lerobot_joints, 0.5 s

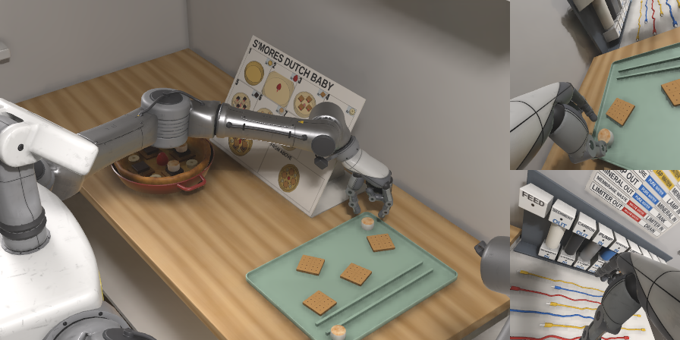R joints 63 71 -38 82 -116 79 -144, 714 -410 237, 0 0 -100, 97 -26 0, 104, tips 9 -10 133, 25 112 135, 7 113 135, -11 113 131. L joints 73 44 -71 68 90 -46 -8, 826 196 54, 0 0 -100, -73 68 0, 23, tips 14 -24 134, 16 -78 135, 7 -47 80, -11 -44 71. Torso joints 694. Base. Camera -81 -942 1163, 39 72 -57, 87 -48 -1
{"right_j1.pos": 63.1, "right_j2.pos": 71.3, "right_j3.pos": -38.4, "right_j4.pos": 81.8, "right_j5.pos": -115.6, "right_j6.pos": 79.5, "right_j7.pos": -144.3, "right_grip.pos": 100, "right_thumb_x.pos": 8.8, "right_thumb_y.pos": -10.0, "right_thumb_z.pos": 133.1, "right_index_x.pos": 24.9, "right_index_y.pos": 112.2, "right_index_z.pos": 134.9, "right_middle_x.pos": 6.5, "right_middle_y.pos": 112.7, "right_middle_z.pos": 135.3, "right_ring_x.pos": -11.4, "right_ring_y.pos": 113.1, "right_ring_z.pos": 131.3, "left_j1.pos": 72.7, "left_j2.pos": 44.1, "left_j3.pos": -71.1, "left_j4.pos": 67.5, "left_j5.pos": 89.8, "left_j6.pos": -46.4, "left_j7.pos": -7.9, "left_grip.pos": 22, "left_thumb_x.pos": 14.2, "left_thumb_y.pos": -23.6, "left_thumb_z.pos": 133.9, "left_index_x.pos": 16.3, "left_index_y.pos": -78.2, "left_index_z.pos": 135.0, "left_middle_x.pos": 6.8, "left_middle_y.pos": -47.0, "left_middle_z.pos": 80.1, "left_ring_x.pos": -11.1, "left_ring_y.pos": -43.6, "left_ring_z.pos": 70.9, "t1.pos": 693.5, "forward.pos": 0.0, "left.pos": 0.0, "turn_left.pos": 0.0}

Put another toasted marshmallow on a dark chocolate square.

{"right_j1.pos": 63.1, "right_j2.pos": 71.3, "right_j3.pos": -38.4, "right_j4.pos": 81.8, "right_j5.pos": -115.6, "right_j6.pos": 79.5, "right_j7.pos": -144.3, "right_grip.pos": 100, "right_thumb_x.pos": 8.8, "right_thumb_y.pos": -9.9, "right_thumb_z.pos": 133.1, "right_index_x.pos": 24.9, "right_index_y.pos": 112.2, "right_index_z.pos": 134.9, "right_middle_x.pos": 6.5, "right_middle_y.pos": 112.7, "right_middle_z.pos": 135.4, "right_ring_x.pos": -11.4, "right_ring_y.pos": 113.1, "right_ring_z.pos": 131.4, "left_j1.pos": 70.6, "left_j2.pos": 42.6, "left_j3.pos": -71.0, "left_j4.pos": 65.8, "left_j5.pos": 89.0, "left_j6.pos": -44.8, "left_j7.pos": -9.2, "left_grip.pos": 22, "left_thumb_x.pos": 14.3, "left_thumb_y.pos": -23.4, "left_thumb_z.pos": 133.9, "left_index_x.pos": 16.1, "left_index_y.pos": -77.5, "left_index_z.pos": 135.0, "left_middle_x.pos": 6.7, "left_middle_y.pos": -47.2, "left_middle_z.pos": 79.8, "left_ring_x.pos": -11.1, "left_ring_y.pos": -43.8, "left_ring_z.pos": 70.2, "t1.pos": 693.5, "forward.pos": 0.0, "left.pos": 0.0, "turn_left.pos": 0.0}
